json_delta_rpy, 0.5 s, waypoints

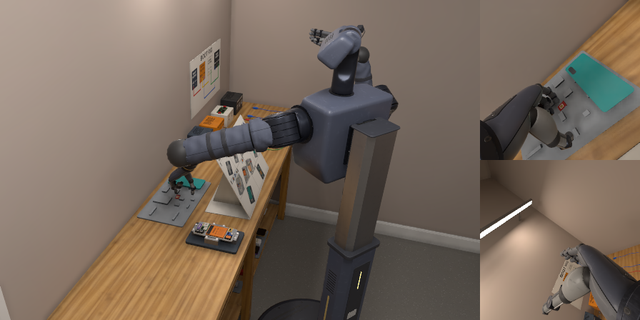R 527 -295 631, 63 77 11, 77 -64 5, 96, tips 15 -12 123, 21 106 124, 4 106 125, -13 107 122, -28 104 102. L 539 331 44, -16 -12 -98, -81 -54 20, 45, tips 15 -5 122, 15 -87 123, 6 -44 74, -10 -40 66, -21 -39 60. Base. Camera -920 1058 1135, 71 -49 -50, -55 -83 4

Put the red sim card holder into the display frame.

{"right": {"position": {"x": -0.2, "y": 0.1, "z": 0.1}, "rotation": {"roll": 0.0, "pitch": -0.2, "yaw": 0.0}}, "left": {"position": {"x": 20.5, "y": 16.1, "z": -11.2}, "rotation": {"roll": 3.8, "pitch": -9.6, "yaw": 6.8}, "grip": 0.18, "thumb": {"thumb_x": 1.8, "thumb_y": -20.1, "thumb_z": -15.5}, "index": {"index_x": 2.0, "index_y": 18.6, "index_z": -14.6}, "middle": {"middle_x": -0.8, "middle_y": 0.0, "middle_z": 0.1}, "ring": {"ring_x": 0.0, "ring_y": -0.1, "ring_z": 0.2}, "little": {"little_x": 0.6, "little_y": 0.0, "little_z": -0.4}}}
